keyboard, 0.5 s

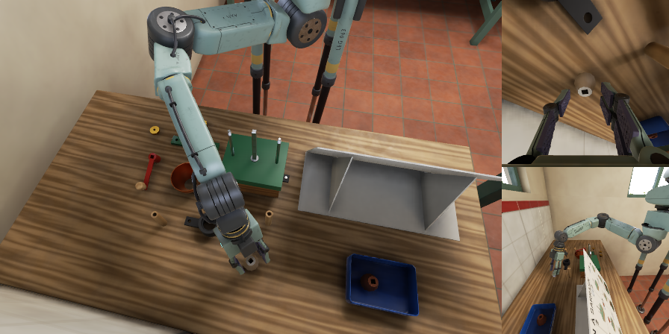R -15 681 104, 20 93 -31, 84 0 54, 52. Base. Camera 725, -2 89 46, 100 2 0

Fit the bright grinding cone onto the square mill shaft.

> f16
